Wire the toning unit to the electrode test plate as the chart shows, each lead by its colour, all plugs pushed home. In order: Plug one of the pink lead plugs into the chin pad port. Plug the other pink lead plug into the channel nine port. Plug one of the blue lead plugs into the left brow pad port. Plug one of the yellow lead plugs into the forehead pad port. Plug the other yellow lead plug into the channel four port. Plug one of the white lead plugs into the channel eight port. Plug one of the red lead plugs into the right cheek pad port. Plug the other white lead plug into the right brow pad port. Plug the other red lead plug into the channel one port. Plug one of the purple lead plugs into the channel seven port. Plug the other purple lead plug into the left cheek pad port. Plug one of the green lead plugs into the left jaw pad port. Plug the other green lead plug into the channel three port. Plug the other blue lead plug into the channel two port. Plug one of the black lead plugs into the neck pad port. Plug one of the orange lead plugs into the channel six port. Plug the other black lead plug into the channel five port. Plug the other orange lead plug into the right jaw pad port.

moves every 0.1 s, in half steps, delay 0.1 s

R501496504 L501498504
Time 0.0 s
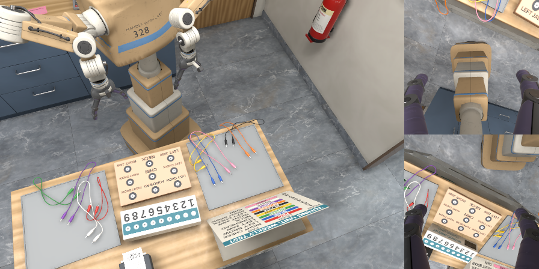C561 R418742412500600500572500569126t500426646i500574647e368650423 L496750458500600500428500431126t500575646i500426647e518669506

hold
hold
R499498503
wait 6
B500499503
B501496511
B502493522
B502490534
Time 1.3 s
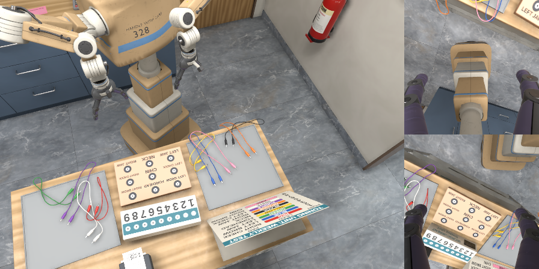C561 R420742412500600500571500570126t500426646i500574647e369650421 L496750458500600500429500430126t500575646i500426647e518669507

B503486544
B504483552
B504481561
B505478569
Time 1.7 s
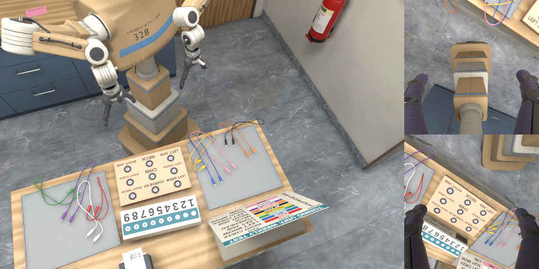C561 R431742405500600500562500578126t500426646i500574647e379650408 L501750461500600500438500422126t500575646i500426647e516669512

B506477572
B506476577
B506475579
B506475578
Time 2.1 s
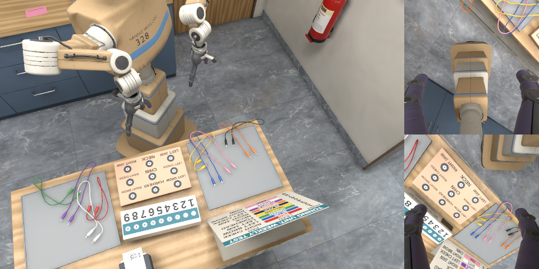C561 R452742397500600500544500590126t500426646i500574647e401650389 L508750467500600500457500410126t500575646i500426647e512669520

B506476577
B506478572
B506478568
B505480561
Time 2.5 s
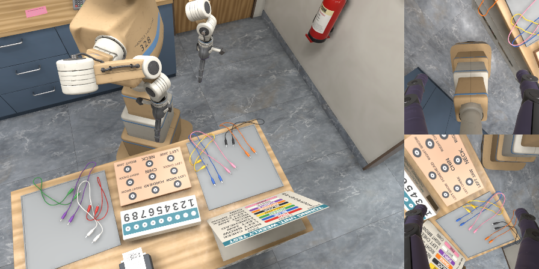C561 R475742394500600500522500598126t500426646i500574647e428649375 L514750475500600500478500402126t500575646i500426647e506669528

B503484552
B503487543
B502489534
B501493522
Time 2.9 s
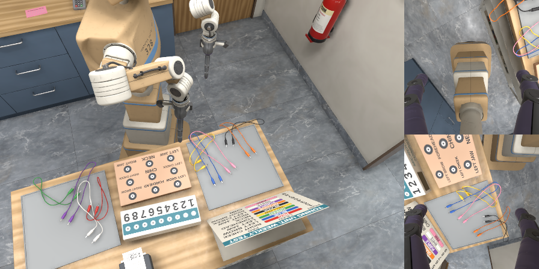C561 R492742395500600500505500600126t500426646i500574647e448649368 L517750481500600500495500400126t500575646i500426647e500669532

B501496511
hold
hold
hold
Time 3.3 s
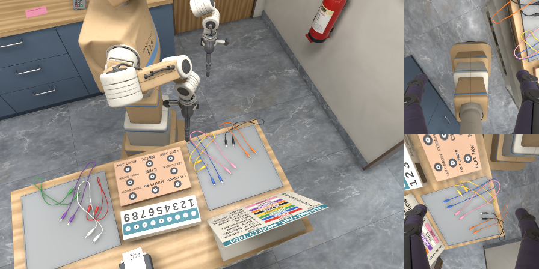C561 R496742396500600500501500600126t500426646i500574647e454650367 L518750483500600500499500400126t500575646i500426647e499669533

R497500502 L497500502
R498510501e502508506 L497512502e499516496
R498526501e501520512 L497528502e499532496
R498538504e501532512 L498538504e499542496
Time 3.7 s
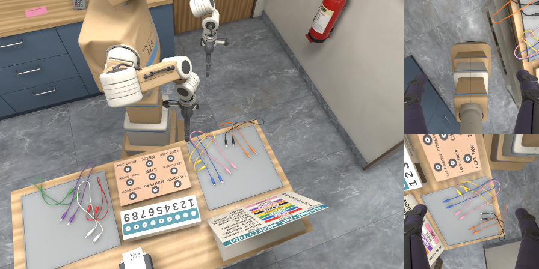C561 R496743395500600500501500600126t500426646i500574647e454650367 L517752483500600500499500400126t500575646i500426647e499670533

R498540504e501534509 L498540504e499544496
R497534502e500534507 L497534502e498540497
R497518502e499520506 L497518502e498524497
hold
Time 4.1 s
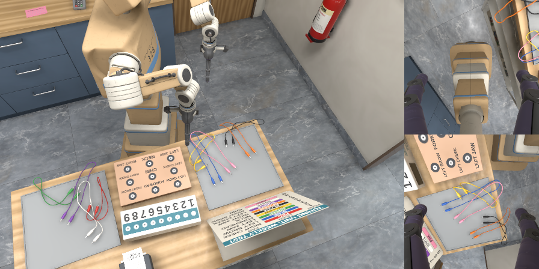C561 R496752395500600500501500600126t500426646i500574647e453657369 L518761483500600500499500400126t500575646i500426647e499679533

hold
hold
hold
hold
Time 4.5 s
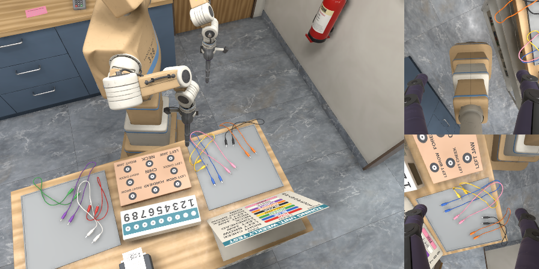C561 R496753396500600500501500600126t500426646i500574647e453658369 L518761483500600500499500400126t500575646i500426647e499680533

R501496502
R514494500502500492500
R539488498505502479500
R567478491510504464500e481534462
R593464480512506453500e476552446
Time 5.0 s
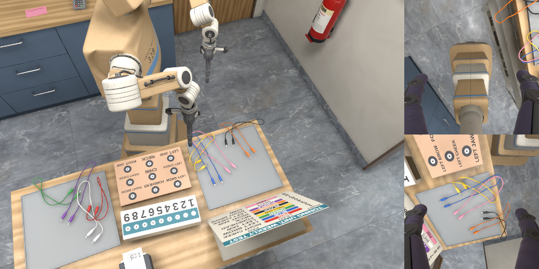C561 R501752395507600502502498600126t500426646i500574647e451659368 L518761483500600500499500400126t500575646i500426647e499680533

R612450465512510443500e472568441
R621438447511518434500e470580441
R619426426511524430500e470596441
R606422404507532432500e473608446
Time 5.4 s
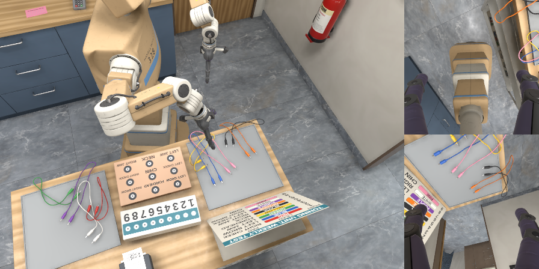C561 R525742387545589509506487599126t500426646i500574647e445673356 L518761483500600500499500400126t500575646i500426647e499680533

R585430382505540436500e480622456
R564446370503546445500e488626467
R541468371504548456500
R522492379505546468500
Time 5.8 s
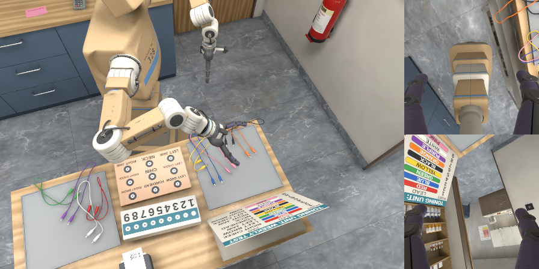C561 R546728362580560496524475594126t500426646i500574647e441697346 L518761483500600500499500400126t500575646i500426647e499680533

R507510396504542478500
R499522416505538487500e512582507
R496524440504530492500e514562510
R494522463502520496500e508544509
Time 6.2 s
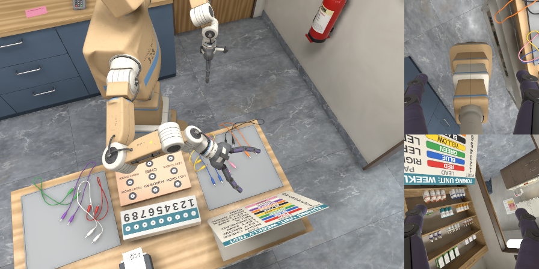C561 R549729338584546473545464582126t500426646i500574647e442719346 L518761483500600500499500400126t500575646i500426647e499680533

R493512483e507526507
R495502496500506500500
hold
hold
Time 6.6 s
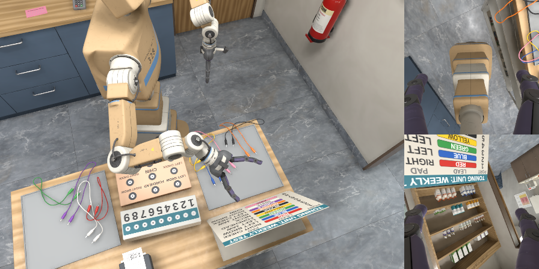C561 R549733332582546466552463576126t500426646i500574647e444725347 L518761483500600500499500400126t500575646i500426647e499680533

hold
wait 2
R496496505
R494494506
hold
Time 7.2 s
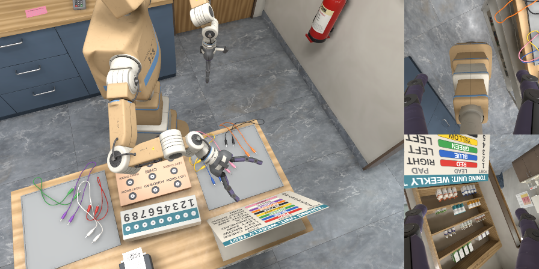C561 R549732332582546465553463576126t500426646i500574647e444724347 L518761483500600500499500400126t500575646i500426647e499680533

R495494503
hold
hold
hold
R496500498
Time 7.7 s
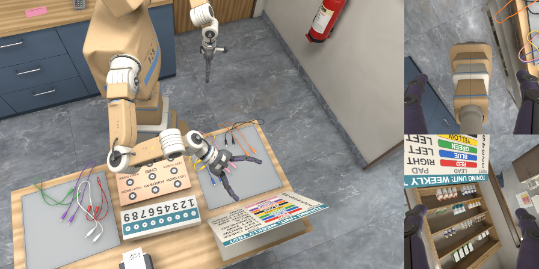C561 R548732333582546465553463576126t500426646i500574647e444724347 L518761483500600500499500400126t500575646i500426647e499680533

R497510488502506499500e507524507
R497524478502514499500e513542513
R495540472503518501500e522556521
R495560472506522506500e529570529
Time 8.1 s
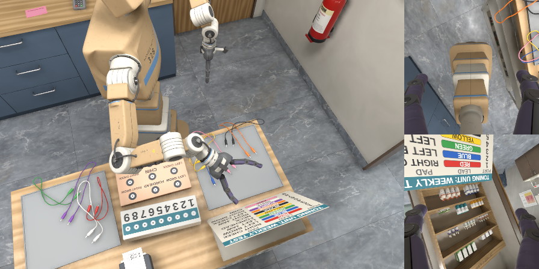C561 R548735329580546462556462573126t500426646i500574647e445729348 L518761483500600500499500400126t500575646i500426647e499680533

R495580479510524510500e539576539
R497602492511524517500e547586555
R498620516511520524500e554588570
R503630547514516532500e563582583
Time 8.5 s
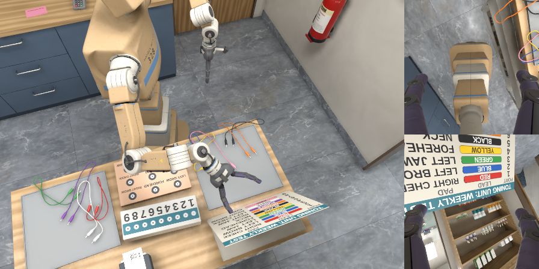C561 R548753324570554453570462560126t500426646i500574647e452745357 L518761483500600500499500400126t500575646i500426647e499680533

R505630579516508538500e570568593
R508624608516498542500e571554602
R510608629515490543500e565540603
R510588643515484543500e564524602
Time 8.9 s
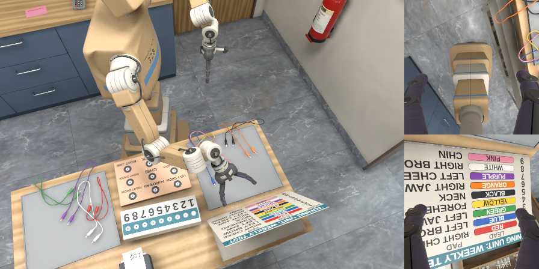C561 R549782339550576458581476553126t500426646i500574647e466761376 L518761483500600500499500400126t500575646i500426647e499680533

R507564643512480540500e557510594
R504542630511476534500
R500526611506476527500
R499514585503482519500
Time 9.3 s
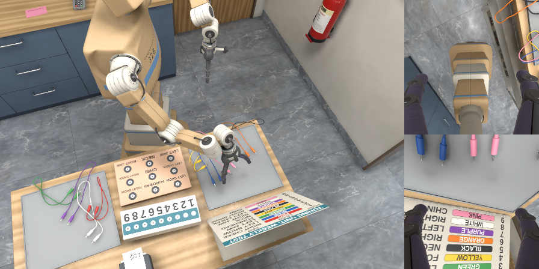C561 R551799369531591472577494564126t500426646i500574647e478765398 L518761483500600500499500400126t500575646i500426647e499680533

R498506557503488512500
R497500528503494508500
hold
R497496502
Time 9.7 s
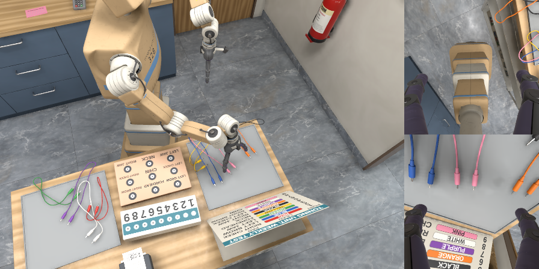C561 R551801382523595477570500571126t500426646i500574647e482764406 L518761483500600500499500400126t500575646i500426647e499680532

hold
hold
R498482501498500501500t500512500i500488500
R498470501497500502500
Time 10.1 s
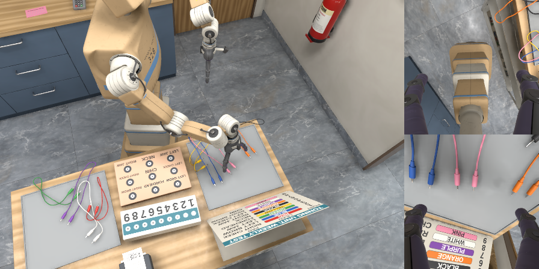C561 R551801382523595477570500571126t500426646i500573647e482764407 L518761483500600500499500400126t500575646i500426647e499680533

R497466502497500502500t500510499i500490499
R496466505497500502500t500507499i500490499e510494508
R498460504495500503500t500506500i500489500e509494503
R498456504495500503500t500506500i500488500e508492497
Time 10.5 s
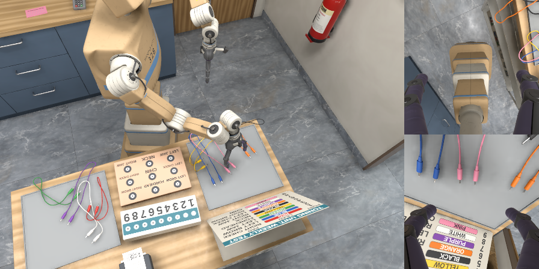C561 R551795382521595475570503571099t500441646i500557646e485763410 L518761483500600500499500400126t500575646i500426647e499680533

R499452503495500503500t500506500i500488498e498498482
R498456504495500503500t500507500i500488494e487504463
R497490507498500501500t500508500i500487488e483510464
R500522507t500508499i500487486e483510478
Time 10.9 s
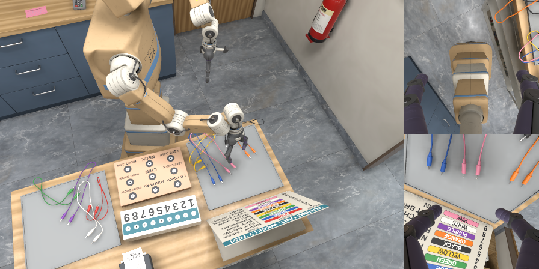C561 R551786382518594472570507571075t500449646i500541642e484763407 L518761483500600500499500400126t500575646i500426647e499680532

R501534509501500497500t500508496i500489491
R501536509502500496500t500508492i500490495
R499536506502500496500t500509490i500491499
R498536504504500495500t500512488i500494499
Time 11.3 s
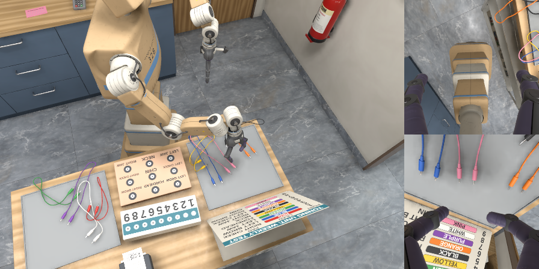C561 R552794384520594473570506571049t500461640i500526631e480765404 L518761483500600500499500400126t500575646i500426647e499680533

R497536502506500494500t500510492i500495500
R497534502t500507496
R497528502502500496500t500505499
R499522503t500505500
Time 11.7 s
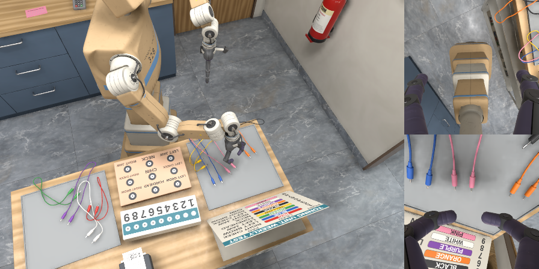C561 R552803384522594476570502571031t500473630i500520631e476768403 L518761483500600500499500400126t500575646i500426647e499680533

R498520504t500504500
R497518502502500499500t500505499i500496498
R497510499t500504500i500499500
Rt500502499i500495498
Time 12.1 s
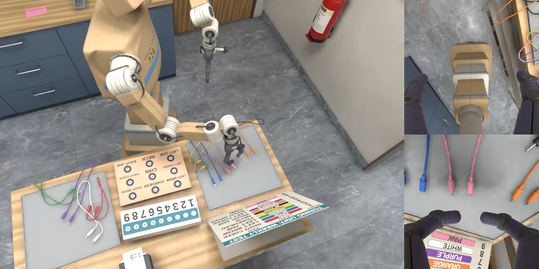C561 R552808384523595477570500571023t500479630i500518630e474769402 L518761483500600500499500400126t500575646i500426647e499680533

R497496502t500501500i500501501
Ri500502501
R498500504
R498520501500502500500
R498544501500504500500
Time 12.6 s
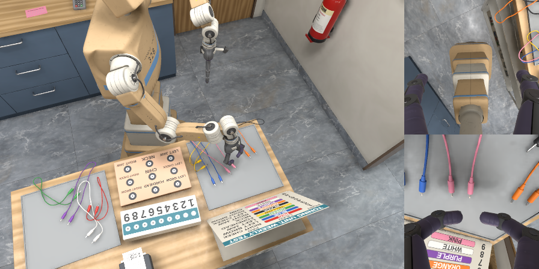C561 R552808384523594477570500571022t500480630i500519631e474769402 L518761483500600500499500400126t500575646i500426647e499680533

R498556501500506500500
R499554503501506497500
R502546506501504497500
R505536511
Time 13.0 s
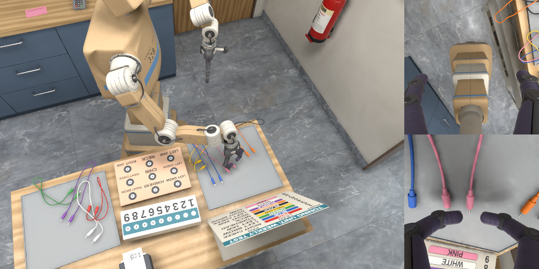C561 R552820384522595476573500568023t500480630i500519631e472769399 L518761483500600500499500400126t500575646i500426647e499680533

R509524513
R510512515t500505500i500495500
R504504509
R499500506t500504500i500495500
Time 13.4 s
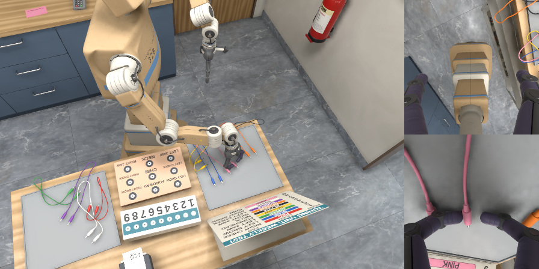C561 R554826386522594476574500568020t500481630i500518630e474768398 L518761483500600500499500400126t500575646i500426647e499680533

Rt500503500i500495500
hold
Rt500502501i500496501
Rt500500499i500497499
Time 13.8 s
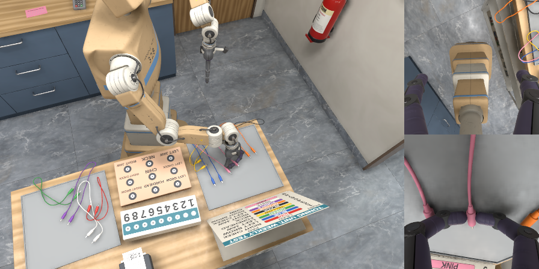C561 R555827386523594476574499568010t500486629i500512630e474768398 L517761483500600500499500400126t500575646i500426647e499680532

Rt500505496i500489493
Rt500511493i500482488
Rt500512493i500482488
Rt500511495i500483490
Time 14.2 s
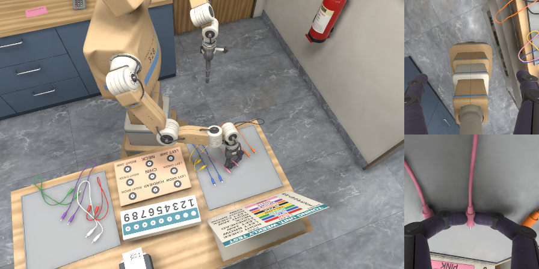C561 R555827386523594476574499568006t500487628i500510629e474768398 L518761483500600500499500400126t500575646i500426647e499680532

Rt500508497i500487493
Rt500505498i500490495
Rt500507496i500488493
Rt500508496i500486492
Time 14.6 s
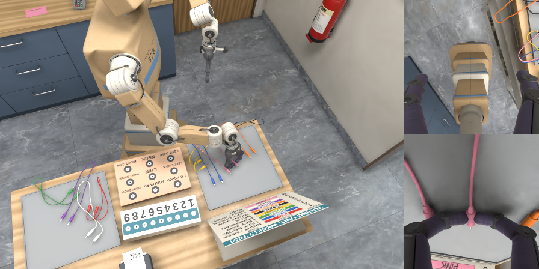C561 R555827386523594476574499568006t500488629i500510630e474768398 L518761483500600500499500400126t500575646i500426647e499680533

Rt500510495i500484490
Rt500511493i500482488
R498494501t500512493i500480487
R497472502501504497500
R498444504502510492500t500511494i500481488
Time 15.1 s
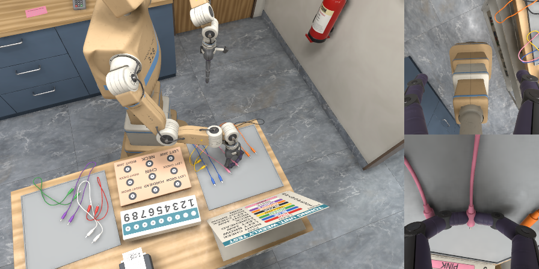C561 R555826386523594476574499567006t500488629i500510630e474768398 L518761483500600500499500400126t500575646i500426647e499680532

R492422503508530476500t500509495i500485490
R487412502516552460500t500510494i500483488
R471414496521564452500t500511493i500481487
R451420492526568449500t500512492i500480485
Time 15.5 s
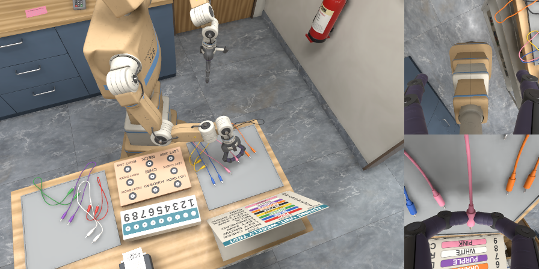C561 R553809387537590476587476544006t500488629i500510630e468772400 L518761483500600500499500400126t500575646i500426647e499680533

R430444489528564449500t500514492i500478485
R415464485531564450500
R417482484529558457500
R422492485528552459500
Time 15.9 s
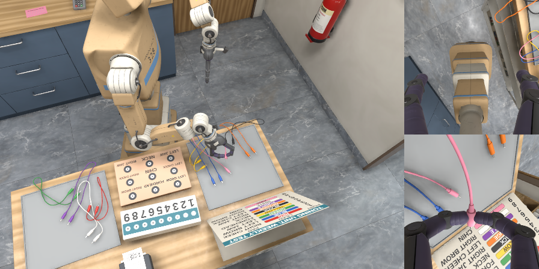C561 R538799383555578472580441493005t500488629i500510631e446778397 L517761483500600500499500400126t500575646i500426647e499680532

R432498488524544464500
R451498495519530475500e468422377
R468498502515518483500e509426407
R476498507511514488500e545424421
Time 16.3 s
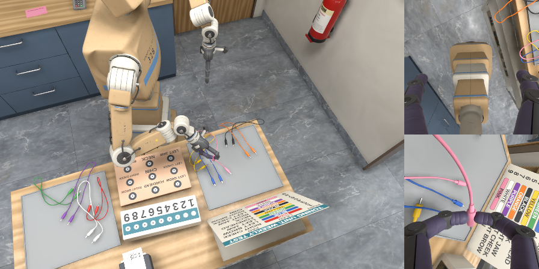C561 R526798381564570468558428461005t500488629i500510631e429766372 L517761482500600500499500400126t500575646i500426647e499680532

R472498502509514489500e566438444
R468498495509514489500e553476486
R467500494508516490500e510528525
R469500497508516490500e468556548
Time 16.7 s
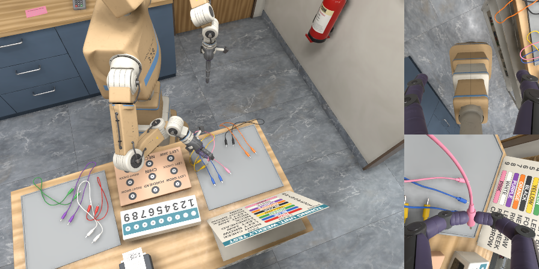C561 R521798380567566466547427451005t500488629i500510631e439754360 L518761483500600500499500400126t500575646i500426647e499680533

R463500496510520486500e436558555
R435502486520536472500e401540553
R403502481531552457500e368516551
R384500479536558449500e347494553
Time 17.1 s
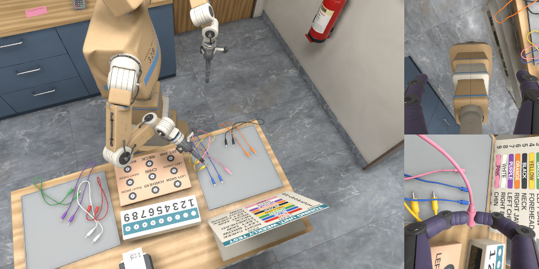C561 R509799378569560460523429433005t500489629i500510631e426763370 L518761483500600500499500400126t500575646i500426647e499680533

R382498479535556445500e349472559
R379500478534554443500e355454567
R380500480531548443500e371444573
R383502480528542445500e404442558
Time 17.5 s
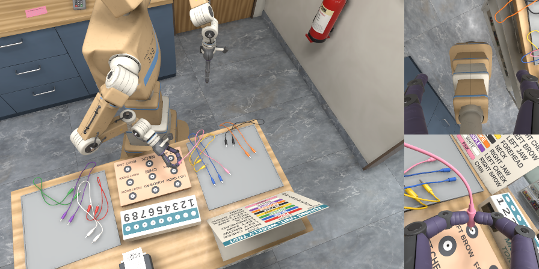C561 R484799372571545446468452418005t500489629i500510631e394757382 L517761483500600500499500400126t500575646i500426647e499680533

R380506480527538443500
R397516483523530448500e453468549
R413530486519522456500e467488558
R447540493513514469500
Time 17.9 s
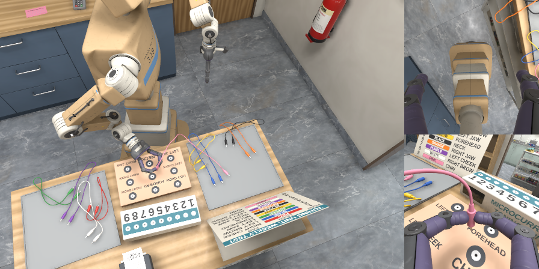C561 R461801368570528435435488425005t500489629i500510631e378747393 L517761483500600500499500400126t500575646i500426647e499680532

R474544498508508483500
R492528498503504493500
R497508502502502499500t500509495i500482488
Rt500508496i500484490
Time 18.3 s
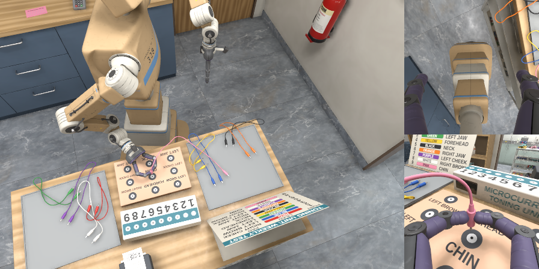C561 R456808367570523433431499428005t500489629i500510631e377750401 L518761483500600500499500400126t500575646i500426647e499680532

Rt500505498i500489493
Rt500505497
hold
R499498498
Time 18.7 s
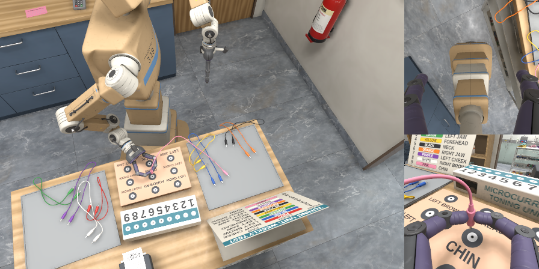C561 R456808367570523432431499428006t500488630i500510631e377750401 L517761483500600500499500400126t500575646i500426647e499680532

hold
hold
hold
R498504501
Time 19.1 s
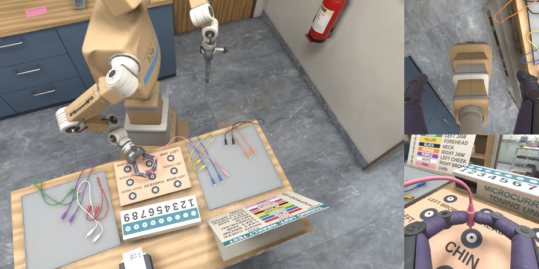C561 R456809366570523432431499428006t500488630i500510631e377750401 L517761483500600500499500400126t500575646i500426647e499680532

R496512501502500499500
R494516499503500498500
R494514499504500499500
R496510501
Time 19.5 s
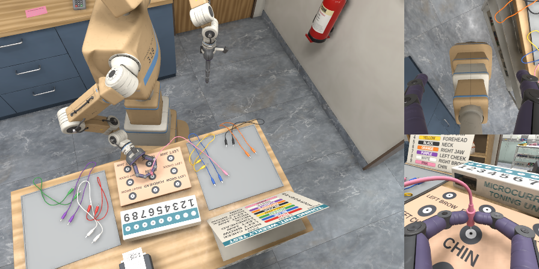C561 R455812366570524433431501428006t500488630i500510631e378751402 L517761483500600500499500400126t500575646i500426647e499680532

R498506501
R499506503
R498506501
R498506501
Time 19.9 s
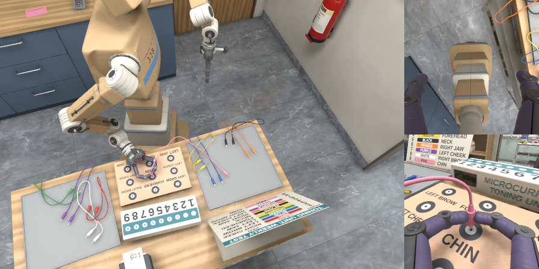C561 R455814366570524433431502428006t500488630i500510631e379752402 L517761483500600500499500400126t500575646i500426647e499680532

R497504502
R497502502
Rt500508496i500487491
R499500503t500509495i500485489
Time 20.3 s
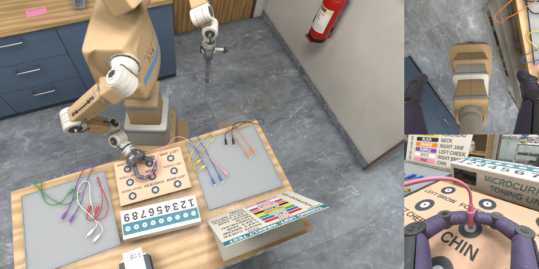C561 R455815366570524433431502428006t500488630i500510631e379753402 L517761483500600500499500400126t500575646i500426647e499680532

Rt500510494i500483488
Rt500512493i500481486
Rt500513492i500479484
Ri500478483
R498508501
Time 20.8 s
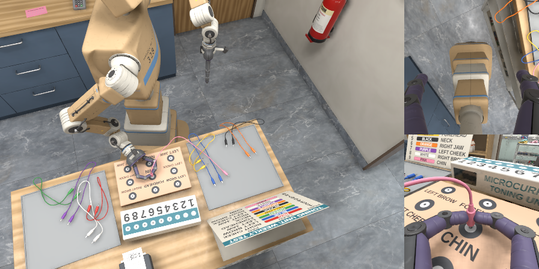C561 R455815366570524433430502428005t500488630i500510631e379753402 L517761483500600500499500400126t500575646i500426647e499680532

R498518501
R499520503
R498522504
hold
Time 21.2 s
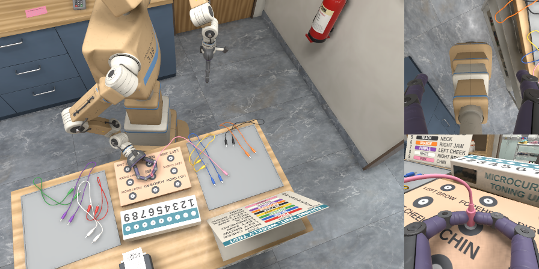C561 R455818366570524433431502428005t500488629i500510630e380755403 L517761483500600500499500400126t500575646i500426647e499680532

Rt500514491i500479485
R498502504
R498494504
R497492502
